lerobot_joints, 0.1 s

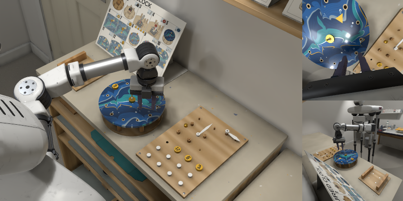R joints -59 101 80 98 78 98 107, 744 76 100, 0 0 -100, 53 -85 0, 33. Torso joints 585. Base. Camera 23 -420 1020, 58 39 -72, 57 -82 2
{"j1.pos": -58.6, "j2.pos": 100.9, "j3.pos": 80.4, "j4.pos": 97.9, "j5.pos": 78.0, "j6.pos": 97.9, "j7.pos": 106.8, "grip.pos": 30, "t1.pos": 584.9, "forward.pos": 0.0, "left.pos": 0.0, "turn_left.pos": 0.0}

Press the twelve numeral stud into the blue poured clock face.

{"j1.pos": -54.9, "j2.pos": 100.0, "j3.pos": 81.5, "j4.pos": 102.8, "j5.pos": 78.0, "j6.pos": 95.5, "j7.pos": 98.5, "grip.pos": 30, "t1.pos": 584.9, "forward.pos": -0.1, "left.pos": 0.0, "turn_left.pos": 0.0}
